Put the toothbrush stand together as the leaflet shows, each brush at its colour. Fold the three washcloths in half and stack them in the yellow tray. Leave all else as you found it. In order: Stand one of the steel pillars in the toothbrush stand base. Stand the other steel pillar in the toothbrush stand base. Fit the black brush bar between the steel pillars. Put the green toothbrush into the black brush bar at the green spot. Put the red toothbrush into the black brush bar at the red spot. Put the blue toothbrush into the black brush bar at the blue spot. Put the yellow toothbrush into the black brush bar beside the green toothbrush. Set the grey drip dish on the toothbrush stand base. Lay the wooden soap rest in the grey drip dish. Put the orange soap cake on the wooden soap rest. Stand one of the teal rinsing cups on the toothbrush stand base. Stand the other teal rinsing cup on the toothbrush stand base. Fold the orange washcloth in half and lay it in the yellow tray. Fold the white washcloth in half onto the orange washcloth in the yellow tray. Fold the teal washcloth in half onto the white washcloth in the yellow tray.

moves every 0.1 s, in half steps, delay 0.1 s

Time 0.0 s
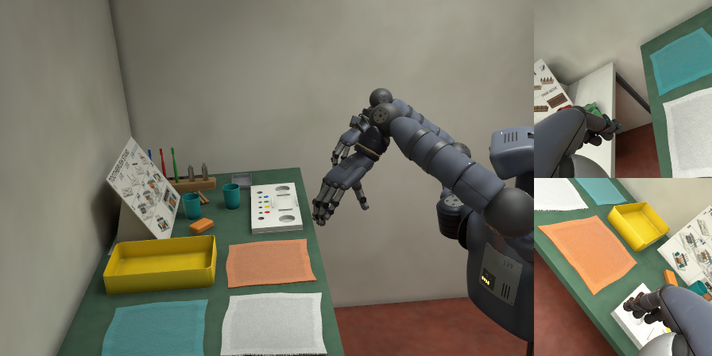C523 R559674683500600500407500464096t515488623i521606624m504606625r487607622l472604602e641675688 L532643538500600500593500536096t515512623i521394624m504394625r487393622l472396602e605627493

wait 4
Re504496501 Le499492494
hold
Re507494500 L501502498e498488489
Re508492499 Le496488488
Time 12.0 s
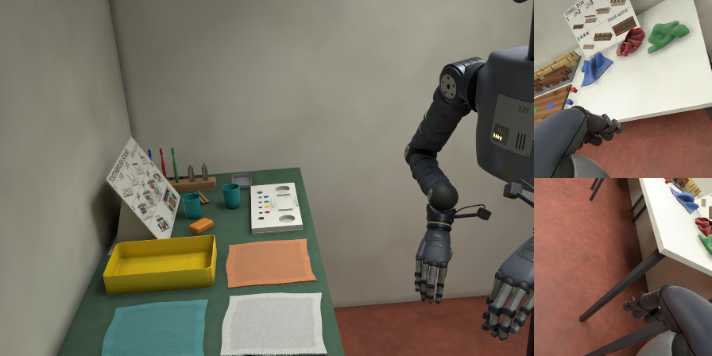C523 R593707555500600500459500409096t515488623i521606624m504606625r487607622l472604602e605659658 L593652451500600500586500552096t515512623i521394624m504394625r487393622l472396602e686594426

Re587518481
Re589516475
Re569512478
hold
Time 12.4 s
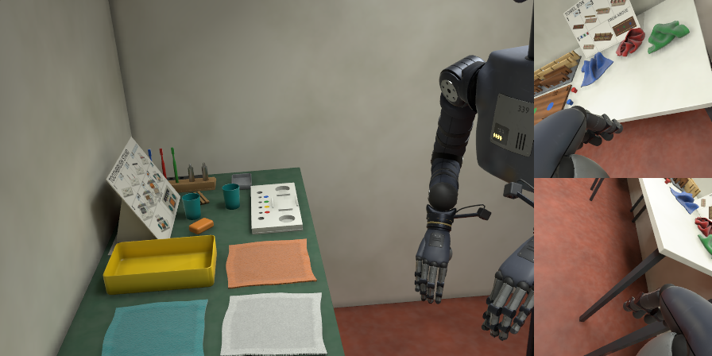C523 R593707555500600500459500409096t515488623i521606624m504606625r487607622l472604602e627663653 L593652450500600500586500552096t515512623i521394624m504394625r487393622l472396602e686594426

hold
R499500502
hold
hold
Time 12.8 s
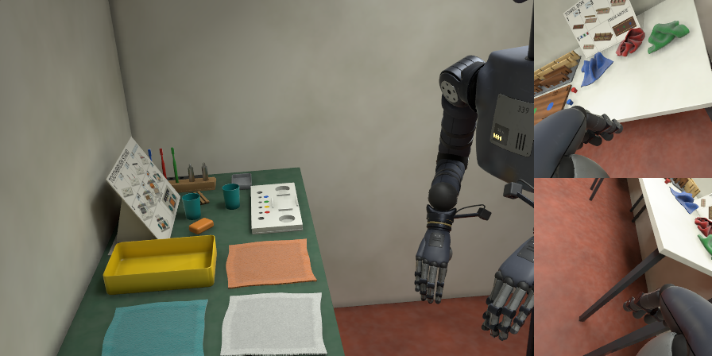C523 R592707555500600500459500409096t515488623i521606624m504606625r487607622l472604602e627663653 L592652451500600500586500552096t515512623i521394624m504394625r487393622l472396602e686594426

B500500498
B500500492
B500500485
B500500478
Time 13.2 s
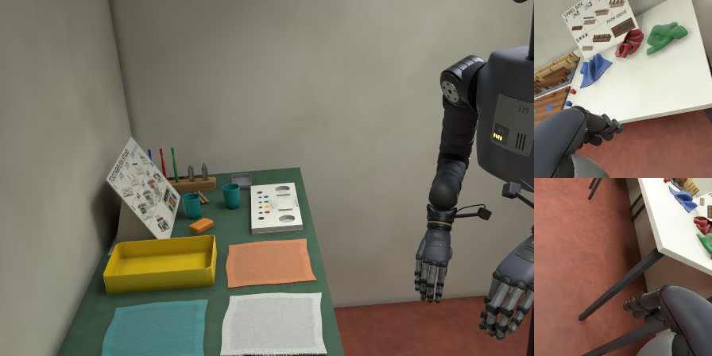C523 R593707556500600500458500409096t515488623i521606624m504606625r487607622l472604602e628663653 L591652451500600500586500551096t515512623i521394624m504394625r487393622l472396602e685594426

B500500472
L499500502 B500500466
B500500460
L499500502 B500500455
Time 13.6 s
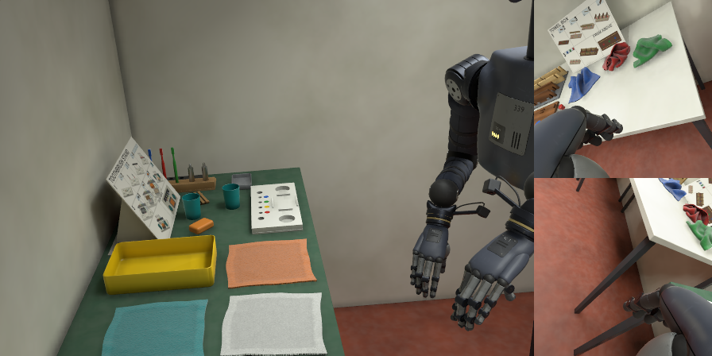C523 R592707562500600500450500413096t515488623i521606624m504606625r487607622l472604602e635663655 L581652458500600500590500543096t515512623i521394624m504394625r487393622l472396602e673594424

B500500449
B500500444
B500500439
B500500435
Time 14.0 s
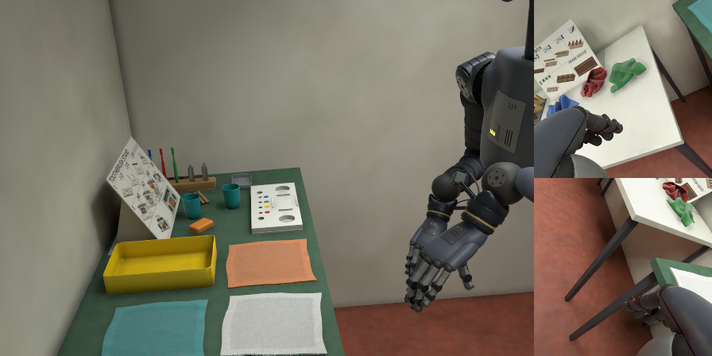C523 R593707572500600500437500423096t515488623i521606624m504606625r487607622l472604602e649663657 L565652471500600500596500528096t515512623i521394624m504394625r487393622l472396602e652594423

B500500431
L499498502500502500500 B500500428
R500500503 B500500424
B500500421
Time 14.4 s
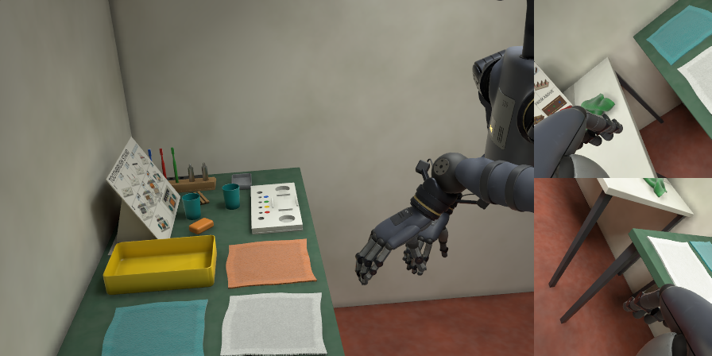C523 R596707587500600500420500440096t515488623i521606624m504606625r487607622l472604602e674663656 L545652496500600500600500503096t515512623i521394624m504394625r487393622l472396602e615594429

B500500419
B500500418
B500500416
B500500415
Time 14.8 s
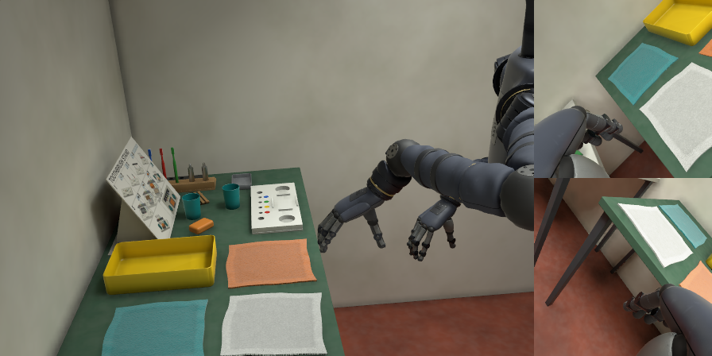C523 R603707599500600500409500459096t515488623i521606624m504606625r487607622l472604602e691663651 L533652522500600500598500481096t515512623i521394624m504394625r487393622l472396602e591594439

B500500414
B500500415
B500500416
B500500417
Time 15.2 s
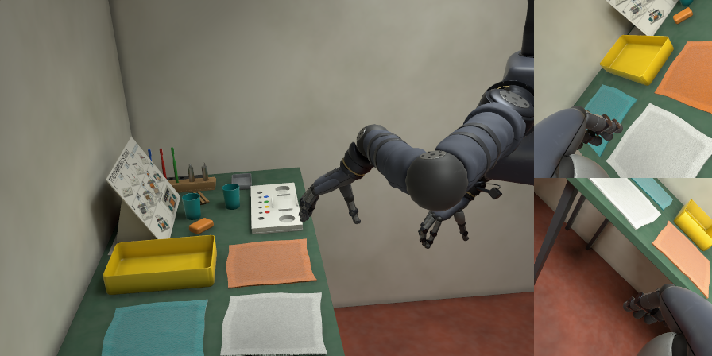C523 R615707613500600500401500487096t515488623i521606624m504606625r487607622l472604602e717663636 L527652558500600500589500454096t515512623i521394624m504394625r487393622l472396602e555594466

B500500419
B500500421
B500500424
B500500428
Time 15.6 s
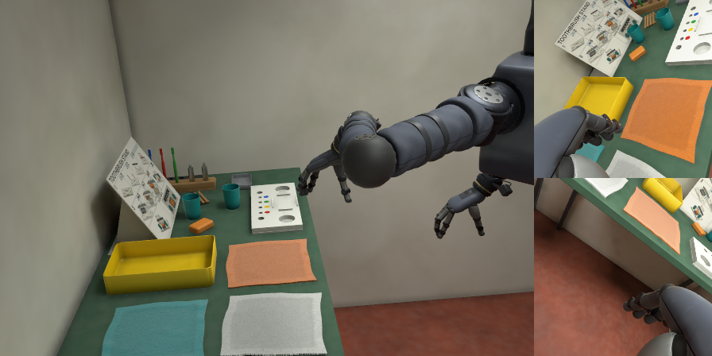C523 R627707621500600500400500508096t515488623i521606624m504606625r487607622l472604602e729663623 L528652586500600500577500436096t515512623i521394624m504394625r487393622l472396602e539594486

B500500432
B500500435
B500500439
B500500445
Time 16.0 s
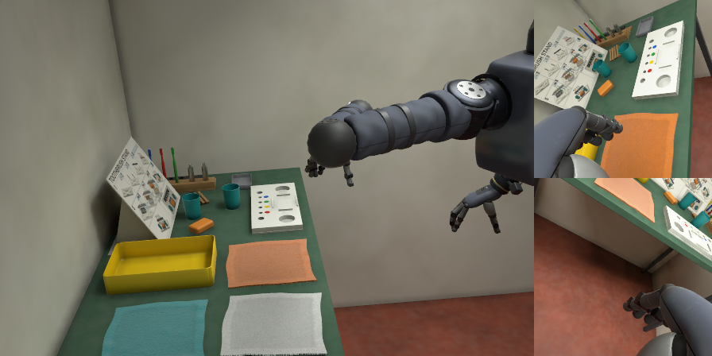C523 R641707626500600500405500530096t515488623i521606624m504606625r487607622l472604602e742663603 L537652614500600500561500420096t515512623i521394624m504394625r487393622l472396602e523594519

B500500451
R498500499 B500500456
L500500497 B500500461
B500500467
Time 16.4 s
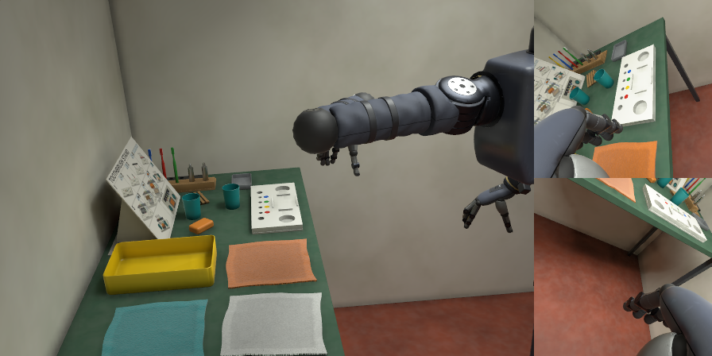C523 R649707627500600500410500543096t515488623i521606624m504606625r487607622l472604602e746663590 L545652630500600500549500413096t515512623i521394624m504394625r487393622l472396602e518594537

B500500473
B500500480
L498500499500498500500 B500500486
B500500493
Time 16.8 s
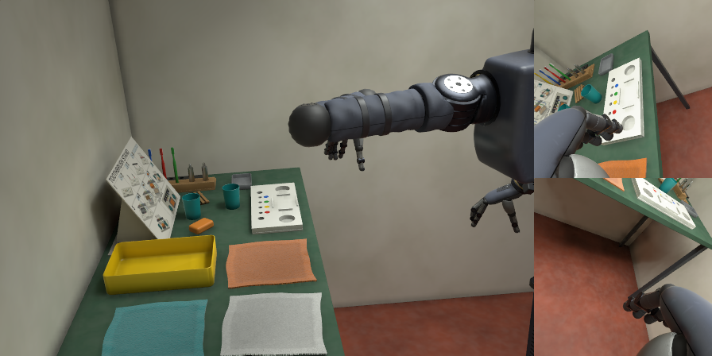C523 R653707628500600500413500549096t515488623i521606624m504606625r487607622l472604602e748663584 L549652637500600500544500410096t515512623i521394624m504394625r487393622l472396602e517594546

B502500498
B508500500
B517500501
B527500500
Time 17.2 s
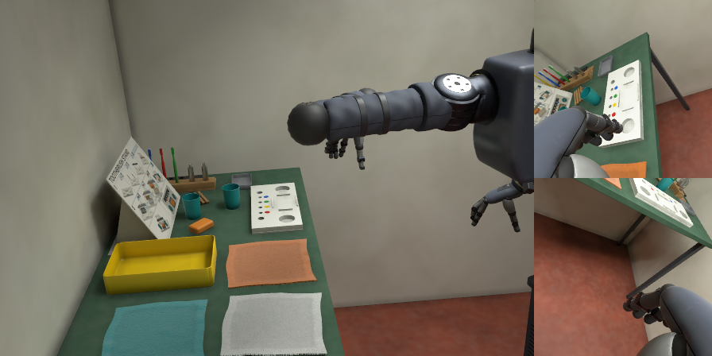C523 R653707630500600501413499549096t515488623i521606624m504606625r487607622l472604602e747663587 L549651640500600500544500410096t515512623i521394624m504394625r487393622l472396602e516594550

B536500500
B544500500
B551500500
R499500502 B556500500
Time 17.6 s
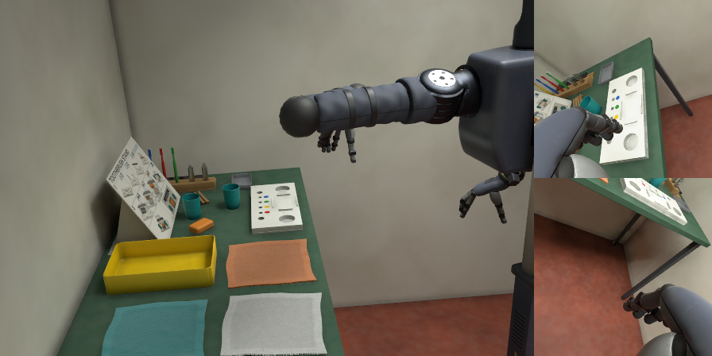C523 R648707646500600500413500549096t515488623i521606624m504606625r487607622l472604602e744663599 L544652655500600500544500410096t515512623i521394624m504394625r487393622l472396602e512594562

B561500500
B565500500
B568500500
B569500500
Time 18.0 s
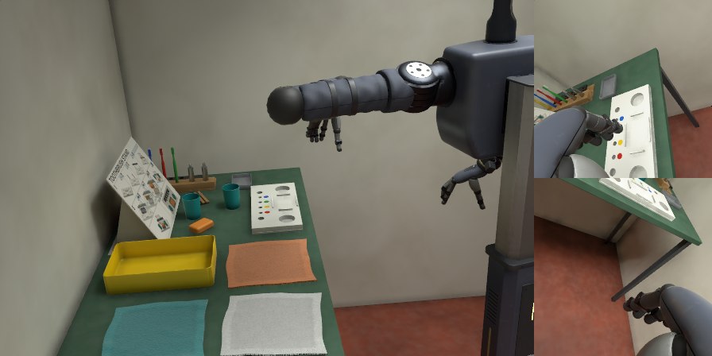C523 R641707672500600500413500549096t515488623i521606624m504606625r487607622l472604602e736663625 L537652681500600500544500410096t515512623i521394624m504394625r487393622l472396602e505594588

B570500500
B569500500
B566500500
B562500500
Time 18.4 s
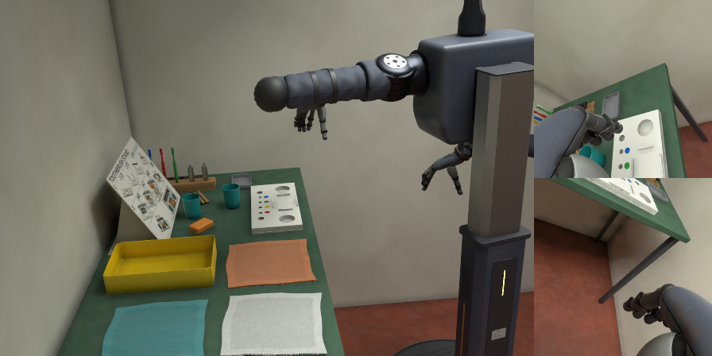C523 R632707705500600500413500549096t515488623i521606624m504606625r487607622l472604602e726663661 L528652714500600500544500410096t515512623i521394624m504394625r487393622l472396602e495594624

B557500500
B551500500
B544500500
B537500500
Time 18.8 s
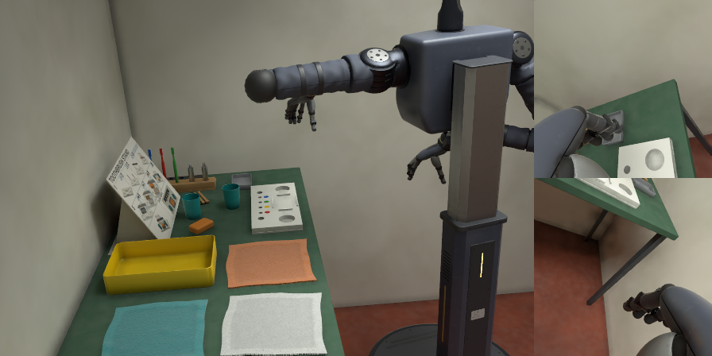C523 R626707725500600500413500549096t515488623i521606624m504606625r487607622l472604602e721663678 L522652734500600500544500410096t515512623i521394624m504394625r487393622l472396602e490594641

B529500500
B520500500
B510500500
B505500501
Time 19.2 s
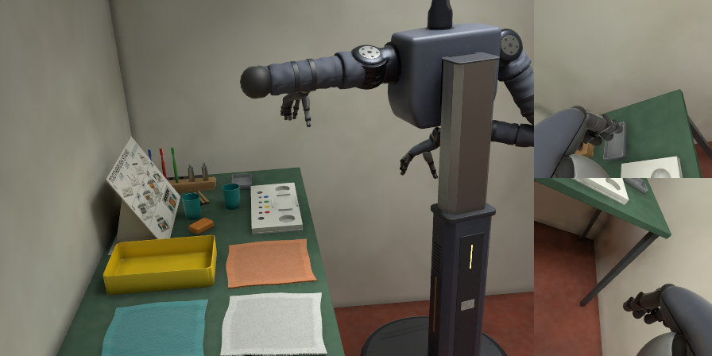C523 R623707736500600500413500549096t515488623i521606624m504606625r487607622l472604602e718663691 L519652746500600500544500410096t515512623i521394624m504394625r487393622l472396602e486594654

B509500506
B519500513
B530501521
L495506511 B539501527
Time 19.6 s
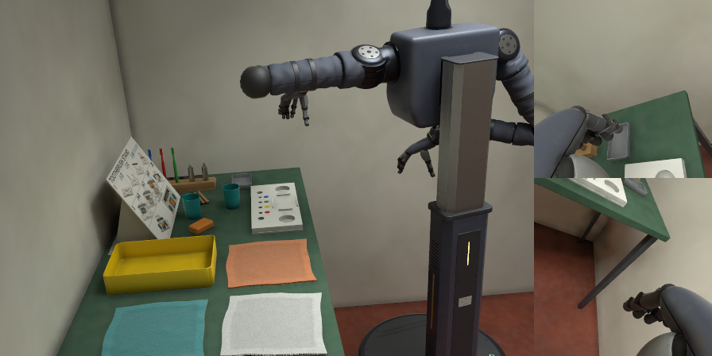C523 R619706741500600501411499546096t515488623i521606624m504606625r487607622l472604602e714663702 L515651747500600500547501412096t515512623i521394624m504394625r487393622l472396602e485594657

B547501532
B554502536
B560502542
B564503543
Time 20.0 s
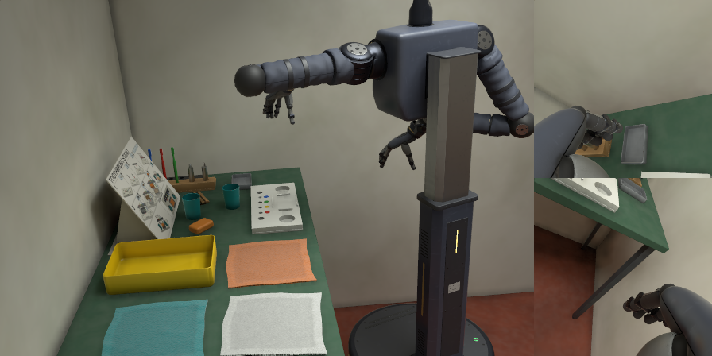C523 R604707763500600500407500536096t515488623i521606624m504606625r487607622l472604602e703663733 L500651757500600500556500417096t515512623i521394624m504394625r487393622l472396602e480594663

B567503545
R496500502 B568503545
B567503544
L500500497 B565503543
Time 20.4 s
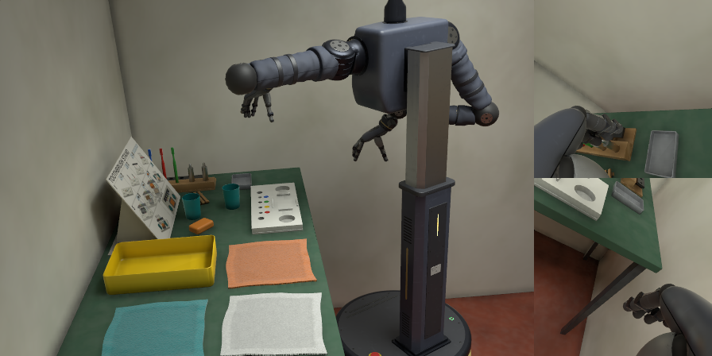C523 R581707787500600500403500523096t515488623i521606624m504606625r487607622l472604602e684663771 L478652767500600500567500426096t515512623i521394624m504394625r487393622l472396602e473594670

B561502541
B555502537
B548502533
B540501527
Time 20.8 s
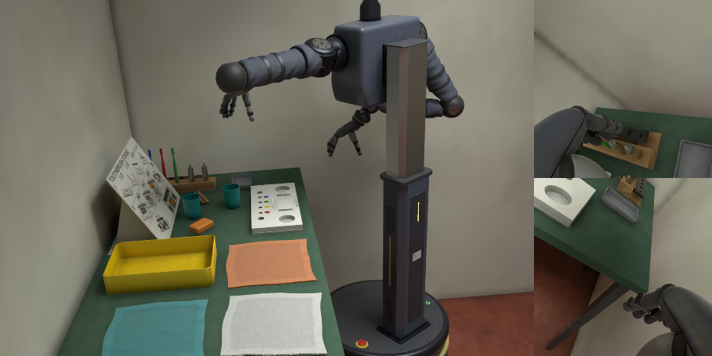C523 R562707802500600500401500512096t515488623i521606624m504606625r487607622l472604602e668663794 L462652772500600500575500433096t515512623i521394624m504394625r487393622l472396602e467594675

B532501520
B522501515
R504500498 L504498498 B511501508
hold
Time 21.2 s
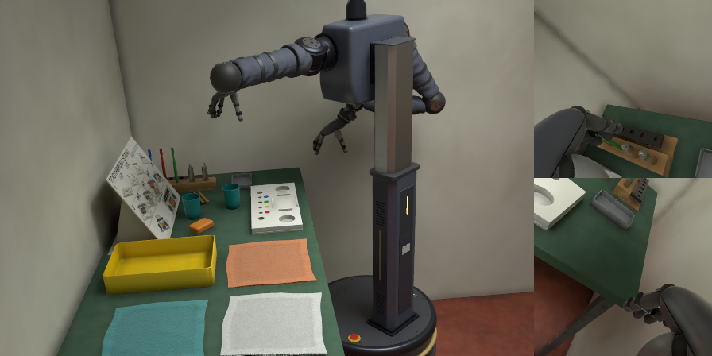C523 R550707811500600500400500507096t515488623i521606624m504606625r487607622l472604602e654663812 L452652774500600500578500438096t515512623i521394624m504394625r487393622l472396602e463594678

hold
R504498498
hold
hold
